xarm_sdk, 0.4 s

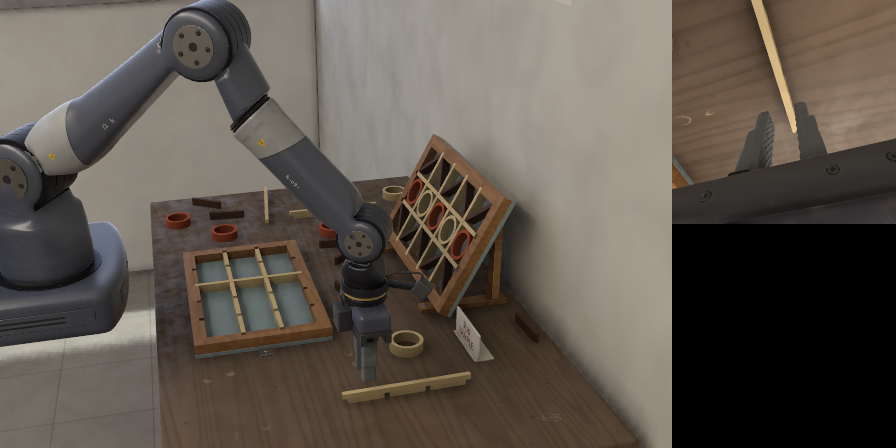R 520 -238 55, 0 0 -100, 3 -100 0, 23. Base. Camera 258 -1248 755, 20 89 -41, 97 -22 -2
arm.set_servo_cartesian([520.2, -238.0, 54.8, -180.0, 0.1, 1.4])
arm.set_gripper_position(179)
base.move(0.0, 0.0, 0.0)

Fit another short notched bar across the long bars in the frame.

arm.set_servo_cartesian([539.2, -238.6, 53.4, -180.0, 0.1, 1.4])
base.move(-0.1, 0.0, 0.0)
